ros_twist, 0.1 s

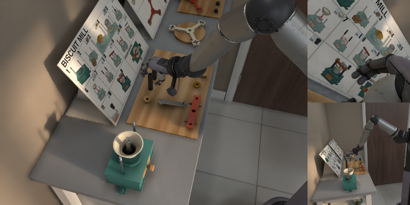R 314 -624 134, 12 -29 -95, 34 -89 31, 38, tips 12 14 104, 20 65 106, 5 65 105, -8 34 55. Base. Camera 668 -31 893, -32 -52 -79, -85 53 -1

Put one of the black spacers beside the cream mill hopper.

twist: {linear: {x: -0.051, y: -0.093, z: -0.036}, angular: {x: 0.00, y: 0.00, z: 0.00}}
gripper: {position: 0.039}
thumb: {thumb_x: 0.000, thumb_y: 0.000, thumb_z: 0.000}
index: {index_x: 0.000, index_y: 0.000, index_z: 0.000}
middle: {middle_x: 0.000, middle_y: 0.000, middle_z: 0.000}
ring: {ring_x: 0.000, ring_y: 0.000, ring_z: 0.000}
cmd_vel: {linear: {x: 0.000, y: 0.000}, angular: {z: 0.00}}
